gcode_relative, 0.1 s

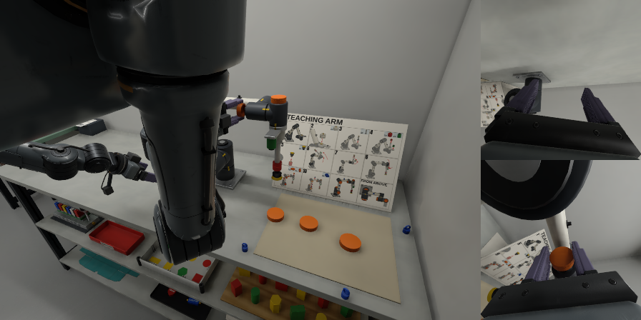R 519 -13 341, 97 -23 1, 0 2 100, 43. L 347 269 123, 74 -4 -67, 20 97 16, 84. Base. Camera -113 -387 585, 74 44 -51, 49 -87 -5

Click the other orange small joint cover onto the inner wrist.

T1 G91 G1 X-0.1 Y-2.8 Z0.0 A0.0 B0.0 C0.0 S33.0
